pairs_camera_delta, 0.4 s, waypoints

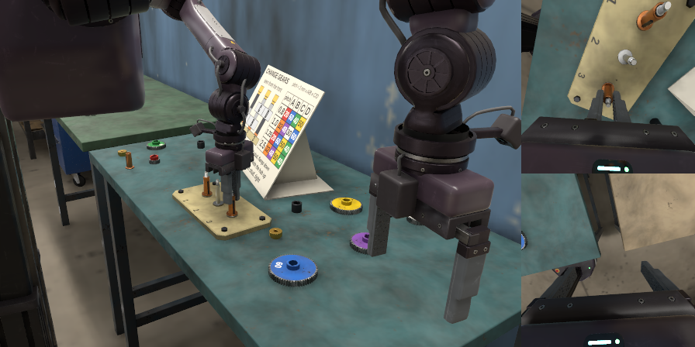R 155 101 474, -1 93 38, 39 35 -85, 110. L -66 52 1042, 0 93 38, 59 -31 75, 15. Base. Camera 1362, 0 -93 -38

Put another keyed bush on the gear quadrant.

R: position x=+0 y=+0 z=+0 rotation rx=+0.0 ry=+0.0 rz=-0.1 | L: position x=-1 y=+0 z=+0 rotation rx=+0.0 ry=+0.0 rz=+0.1 grip=+14 | base forward=+0 left=+0 turn_left=+0.0
